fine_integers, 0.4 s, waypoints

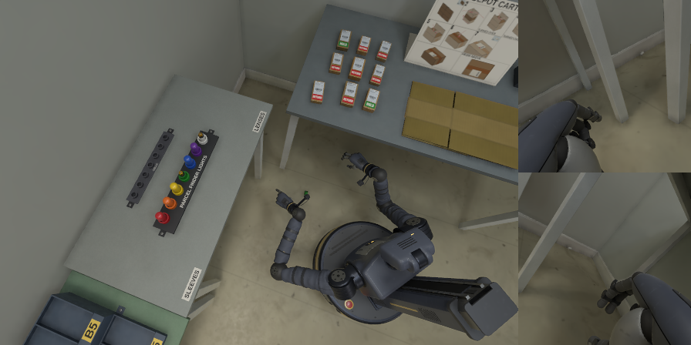R 548 -231 368, 38 3 -93, 92 8 38, 37, tips 15 21 124, 23 73 125, 7 73 125, -9 40 66, -21 39 59. L 589 158 235, 28 -27 -92, -91 -38 -16, 71, tips 15 12 123, 15 -105 124, 6 -43 75, -10 -41 66, -21 -39 60. Base. Camera 325 504 1777, 29 -18 -94, -52 -86 0
54820,-23081,36796,19264,21004,4094,3720,1513,2080,12432,2339,7311,12545,672,7289,12532,-949,4041,6576,-2140,3905,5928,58895,15833,23524,24897,-17103,5929,7106,1467,1216,12299,1515,-10465,12406,582,-4315,7489,-960,-4056,6551,-2145,-3904,5988,0,0,0

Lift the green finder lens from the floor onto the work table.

54828,-23078,36811,19264,21009,4098,3714,1439,2050,12432,2337,7320,12544,669,7294,12528,-951,4052,6567,-2081,3928,5895,58479,5680,12142,25929,-11586,7696,7058,1472,1219,12312,1529,-10589,12368,581,-4313,7478,-961,-4059,6534,-2128,-3905,5992,-1,0,-1
